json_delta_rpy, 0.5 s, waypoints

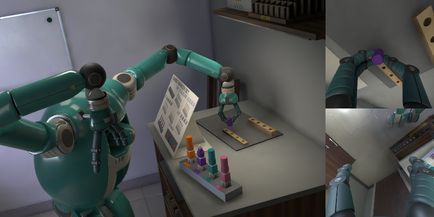R 307 -314 346, 0 0 -100, 0 100 0, 126, tips 0 -75 146, 12 74 147, -12 74 147. L 446 528 65, -1 0 -100, 100 4 -1, 13, tips 0 14 143, 12 -17 146, -12 -16 145. Base. Camera 861 -1082 832, -40 84 -37, 92 37 -14

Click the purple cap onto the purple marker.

{"right": {"position": {"x": 0.2, "y": -0.2, "z": -0.2}}, "left": {"position": {"x": 58.3, "y": -164.8, "z": 66.8}, "rotation": {"roll": -0.1, "pitch": 0.9, "yaw": -18.6}, "grip": 0.00, "thumb": {"thumb_x": 0.0, "thumb_y": -35.5, "thumb_z": -24.6}, "index": {"index_x": 0.0, "index_y": 34.0, "index_z": -18.0}, "middle": {"middle_x": 0.0, "middle_y": 33.0, "middle_z": -18.0}}, "base": {"forward": 0.0, "left": 0.1, "turn_left": 0.0}}
